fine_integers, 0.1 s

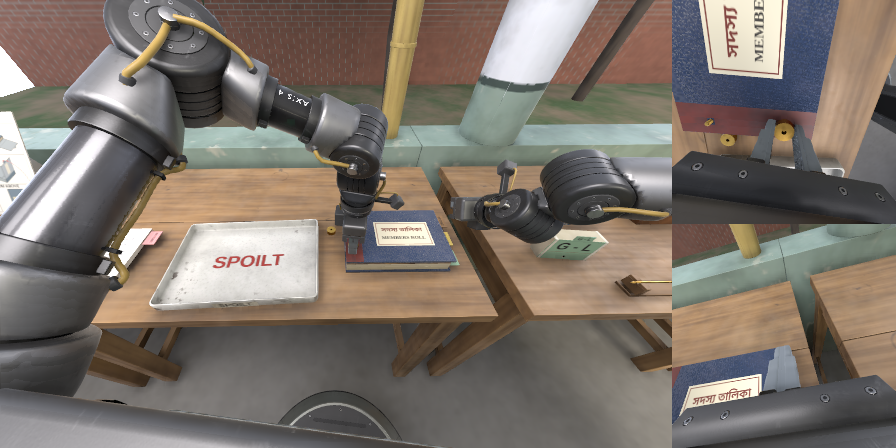R 601 -258 123, 81 10 -57, 13 -99 0, 0. L 488 0 65, 0 0 -100, -100 3 0, 25. Base. Head 6 46. Camera 131 8 502, 69 7 -72, 10 -99 0
60129,-25790,12274,-27311,-1793,-14265,0,48771,36,6464,-21802,22570,-12,2468,0,0,0,1005,7991

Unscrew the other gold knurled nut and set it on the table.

60069,-25806,12314,-27309,-1792,-14273,0,48799,20,6444,-27112,15793,19,0,-2,0,-2,1002,7992
